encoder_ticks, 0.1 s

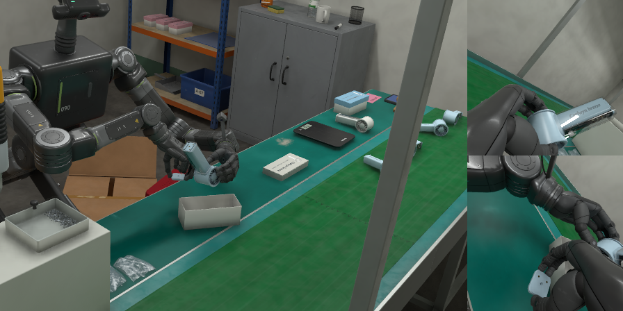R joints 89 16 -83 104 51 -72 56, 489 88 99, 0 4 -100, 81 58 2, 36, tips 15 19 124, 24 70 125, 7 69 125, -10 40 58, -21 40 53. L joints 41 24 -18 88 100 -42 16, 611 85 172, -1 -99 -11, -98 3 -19, 49, tips 11 -15 124, 18 -79 125, 5 -80 125, -11 -80 121, -27 -74 109. Torso joints 172. Camera 1546 -1152 965, -51 74 -43, 79 61 10
3063,2227,1102,3232,2626,1234,2680,36,15,19,124,24,70,125,7,69,125,-10,40,58,-21,40,53,2513,2326,1846,3045,3191,1572,2235,49,11,-15,124,18,-79,125,5,-80,125,-11,-80,121,-27,-74,109,172

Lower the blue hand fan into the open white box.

3116,2221,1157,3236,2681,1162,2720,21,16,32,122,23,63,124,6,64,124,-10,41,57,-21,41,51,2540,2299,1843,2986,3227,1533,2220,34,18,-67,103,19,-49,117,4,-62,121,-11,-73,121,-27,-74,109,173
